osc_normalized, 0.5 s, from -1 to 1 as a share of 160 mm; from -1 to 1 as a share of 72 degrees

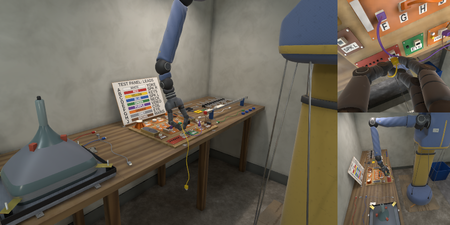R 186 -659 797, -14 36 -92, -93 26 25, 0, tips 0 -12 175, 15 19 179, -15 -3 173. Base. Camera 960 194 1232, -59 -75 -29, -78 62 0

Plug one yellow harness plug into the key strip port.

[-0.001, 0.008, -0.050, 0.000, 0.000, 0.000, 1.00, 0.000, 0.000, 0.000, 0.000, 0.000, 0.000, 0.000, 0.000, 0.000, 0.000, 0.000, 0.000]
